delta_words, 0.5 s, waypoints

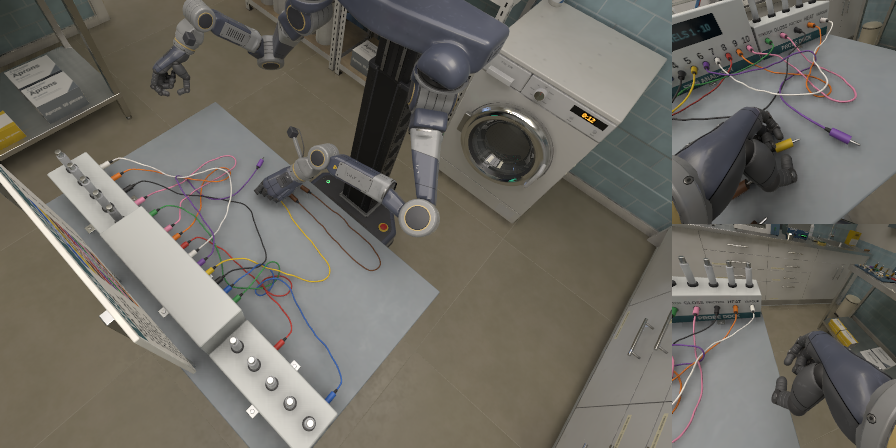R -393 851 857, 9 91 -41, -98 0 -21, 10, tips 17 29 107, 17 65 108, 7 44 74, -10 41 66, -21 39 60. L -104 986 647, -25 91 34, 80 0 59, 14, tips 17 -26 106, 18 -68 107, 6 -43 74, -10 -40 66, -21 -40 59. Base. Camera 982, 9 88 47, 100 -10 0

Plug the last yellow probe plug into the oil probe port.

R right 0 open 1t499500500i500500500m500500500r500500500l500500500 L down 1 near 1 close 9t500495500i500508500m500500500r500500500l500500500
